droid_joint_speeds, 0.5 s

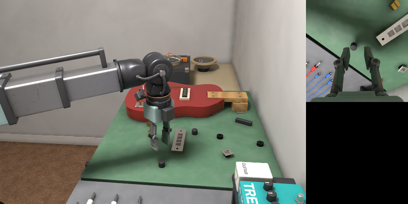R joints 65 93 100 107 0 -94 -114, 330 -604 74, 0 0 -100, 75 -66 0, 32. Torso joints 621. Base. Camera -322 -708 526, 88 16 -44, 16 -99 -5

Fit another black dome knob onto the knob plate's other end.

[0.02, -0.05, -0.003, -0.003, -0.01, 0.05, -0.03, 0.67, 0.000, 0.000, 0.000, 0.000]
